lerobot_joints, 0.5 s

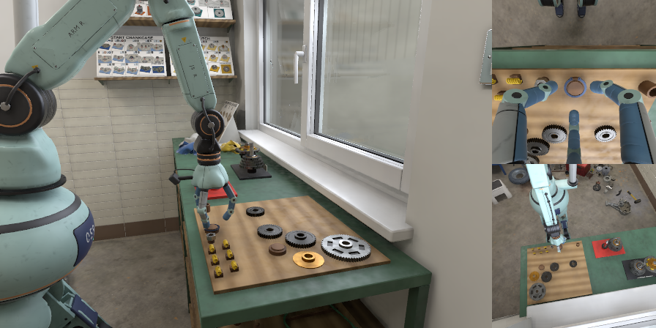R joints -3 32 126 0 14 -56, 365 24 53, 0 1 -100, 51 86 1, 58, tips 0 -37 147, 32 18 147, -32 19 147. Torso joints 280. Base. Camera 257 -753 403, 25 93 -26, 97 -26 -2
{"j1.pos": -3.2, "j2.pos": 32.0, "j3.pos": 126.2, "j4.pos": -0.3, "j5.pos": 14.1, "j6.pos": -55.7, "grip.pos": 41, "thumb_x.pos": 0.0, "thumb_y.pos": -37.1, "thumb_z.pos": 146.9, "index_x.pos": 31.6, "index_y.pos": 18.5, "index_z.pos": 146.8, "middle_x.pos": -31.9, "middle_y.pos": 18.6, "middle_z.pos": 146.7, "t1.pos": 280.0, "forward.pos": 0.0, "left.pos": 0.0, "turn_left.pos": 0.0}

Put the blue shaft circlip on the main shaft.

{"j1.pos": -3.7, "j2.pos": 33.9, "j3.pos": 125.8, "j4.pos": -1.3, "j5.pos": 12.5, "j6.pos": -54.2, "grip.pos": 41, "thumb_x.pos": 0.0, "thumb_y.pos": -36.9, "thumb_z.pos": 146.8, "index_x.pos": 32.2, "index_y.pos": 18.7, "index_z.pos": 147.0, "middle_x.pos": -32.4, "middle_y.pos": 18.7, "middle_z.pos": 146.9, "t1.pos": 280.0, "forward.pos": 0.0, "left.pos": 0.2, "turn_left.pos": 0.0}
